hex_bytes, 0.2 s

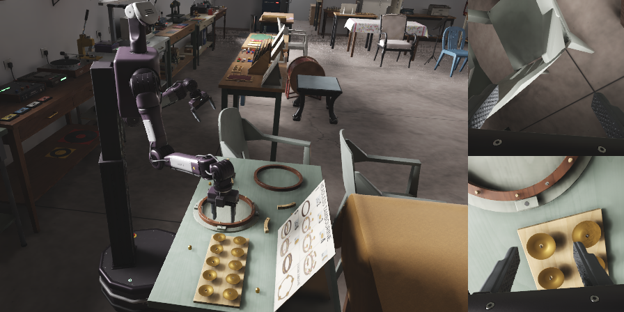R -10 867 1191, 4 100 0, 96 -4 -29, 63. L -133 778 2084, 42 88 22, -69 47 -55, 110. Base. Camera 973, 2 45 89, 100 -3 0

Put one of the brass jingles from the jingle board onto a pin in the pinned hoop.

7147B78D38597F08506DC8058017FE800800800000800800800
